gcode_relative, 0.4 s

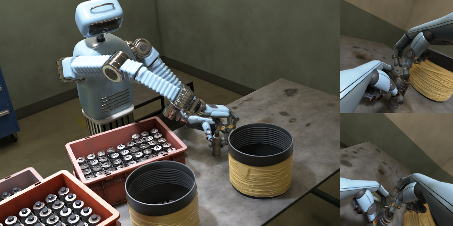R 650 167 917, 0 -1 -100, 28 96 -1, 31, tips 17 65 127, 26 112 127, 7 112 128, -9 63 71, -21 61 63. L 636 147 856, 71 -46 -53, -50 -86 8, 29, tips 15 -62 128, 26 -107 128, 6 -107 128, -10 -64 58, -22 -63 51. Camera 1718 -818 1793, -72 50 -47, 61 79 -10

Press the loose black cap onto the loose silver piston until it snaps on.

T1 G91 G1 X3.9 Y2.3 Z25.3 A-0.8 B-0.1 C-0.7 S29.9
T1 M100 (thumb) -0.9 0.0 0.3
T2 G91 G1 X1.1 Y0.5 Z-2.1 A0.0 B0.0 C0.0 S12.8
T2 M100 (thumb) 0.6 -5.2 -1.8
T2 M100 (index) -0.5 5.6 -0.7
T2 M100 (middle) 0.1 5.6 -0.7
